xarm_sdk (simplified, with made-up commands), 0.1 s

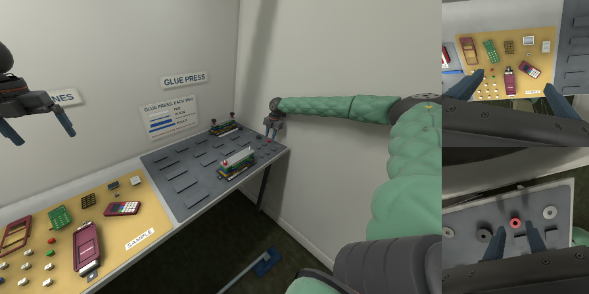R 778 -642 45, 0 0 -100, -95 -30 0, 36. L 677 298 322, 0 0 -100, 0 -100 0, 110. Base. Camera 143 -35 550, 75 -31 -59, -38 -92 0
right.set_servo_cartesian([778.3, -642.5, 45.3, -179.9, 0.1, -72.5])
right.set_gripper_position(280)
left.set_servo_cartesian([676.5, 298.2, 322.5, -179.9, 0.1, 0.0])
left.set_gripper_position(850)
base.move(0.0, 0.0, 0.0)

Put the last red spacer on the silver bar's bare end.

right.set_servo_cartesian([778.8, -642.4, 30.6, -179.9, 0.1, -72.5])
left.set_servo_cartesian([676.6, 298.1, 322.5, -179.9, 0.2, 0.0])
